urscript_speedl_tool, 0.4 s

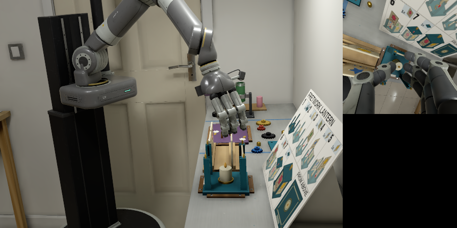R 155 393 1143, 27 93 -26, 18 -32 -93, 16, tips 0 -21 176, 30 19 178, 0 18 178, -30 18 178. Base. Camera 568, -2 28 96, 100 7 0

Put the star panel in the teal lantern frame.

speedl(in_tool([-0.009, -0.036, -0.025, -0.25, 0.00, 0.76]), a=5)
rq_move(228)
set_thumb([0.000, 0.000, 0.000])
set_index([0.000, 0.000, 0.000])
set_middle([0.000, 0.000, 0.000])
set_ring([0.000, 0.000, 0.000])
set_base([0.000, 0.000, 0.000])
